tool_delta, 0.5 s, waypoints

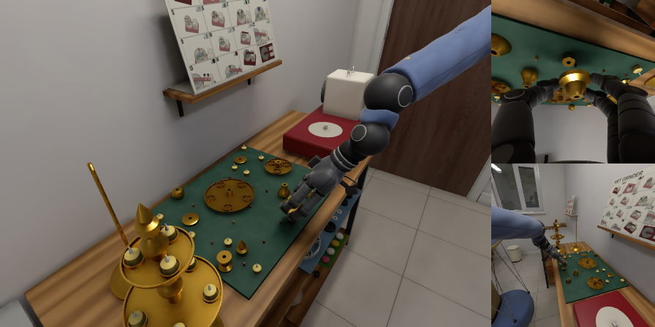R 103 505 533, -56 82 14, -37 -10 -92, 44, tips 0 -34 176, 15 38 178, -15 27 176. Base. Camera 1373, -3 57 82, 100 5 0

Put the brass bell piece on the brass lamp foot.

R345611460482503475485t500516496i500480495m500495499 B500500500
